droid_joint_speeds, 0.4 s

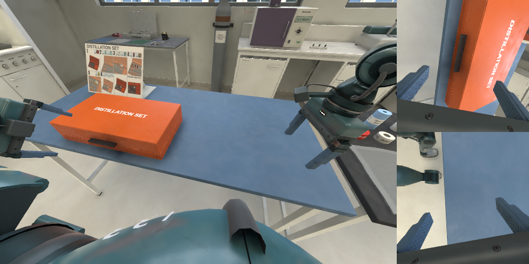R joints 104 53 -92 113 -73 90 137, 405 -189 177, -3 14 -99, 97 22 0, 106. L joints 76 134 -72 134 -78 53 -90, 280 477 185, 59 -1 -81, 81 -2 59, 108. Torso joints 376. Base. Head 14 44. Camera 109 20 458, 70 17 -69, 24 -97 0

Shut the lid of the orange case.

[0.00, 0.00, 0.00, 0.00, 0.00, 0.00, 0.00, 0.00, -0.09, -0.08, 0.29, -0.11, 0.18, 0.34, 0.01, 0.00, 0.000, 0.000, 0.000, 0.000, 0.00, 0.00]
